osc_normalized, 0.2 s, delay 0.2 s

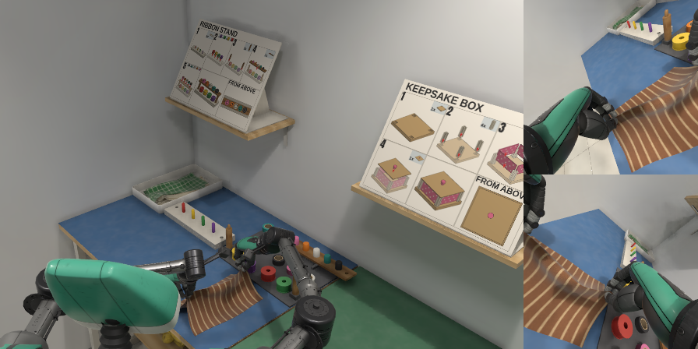R 743 -212 81, 11 13 -98, 71 69 17, 0, tips 15 44 123, 21 56 126, 3 54 124, -13 50 122, -28 52 109. L 612 -56 83, 9 -4 -100, -79 -61 -4, 0, tips 17 -43 122, 21 -57 125, 4 -54 124, -13 -51 122, -27 -53 109. Base. Camera -679 -285 1165, 88 1 -47, 2 -100 1

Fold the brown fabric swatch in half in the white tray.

[-0.003, -0.003, 0.108, 0.042, -0.092, -0.026, 1.00, 0.000, 0.000, 0.000, 0.000, 0.000, 0.000, 0.000, 0.000, 0.000, 0.000, 0.000, 0.000, 0.000, 0.000, 0.000, -0.004, -0.006, 0.107, -0.015, -0.040, -0.015, 1.00, 0.000, 0.000, 0.000, 0.000, 0.000, 0.000, 0.000, 0.000, 0.000, 0.000, 0.000, 0.000, 0.000, 0.000, 0.000, 0.000, 0.000, 0.000]
